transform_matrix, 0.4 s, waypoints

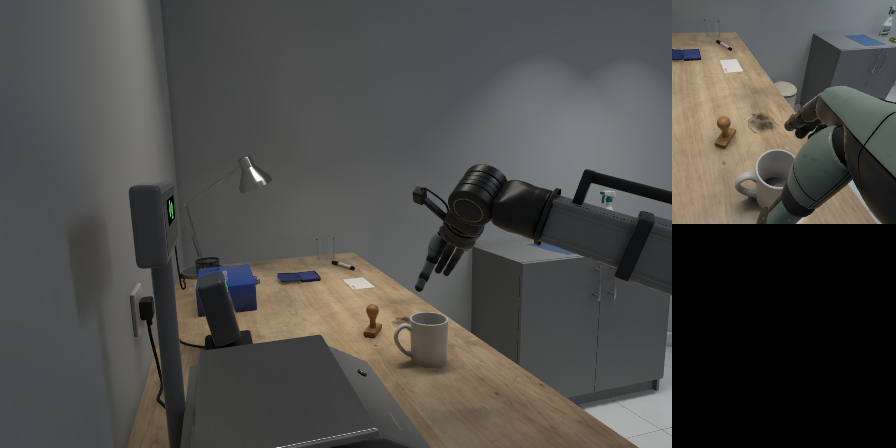R 621 352 214, 34 31 -89, 77 -64 7, 96, tips 15 -12 123, 21 106 124, 4 106 125, -13 107 122. Camera -137 729 449, 96 -25 -16, -26 -97 -3
matrix: 0.545 0.766 0.341 0.621 0.705 -0.639 0.309 0.352 0.454 0.072 -0.888 0.214; gripper: 0.096; thumb: 0.015 -0.012 0.123; index: 0.021 0.106 0.124; middle: 0.004 0.106 0.125; ring: -0.013 0.107 0.122

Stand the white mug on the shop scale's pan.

matrix: 0.564 0.773 0.289 0.676 0.749 -0.627 0.214 0.308 0.347 0.096 -0.933 0.148
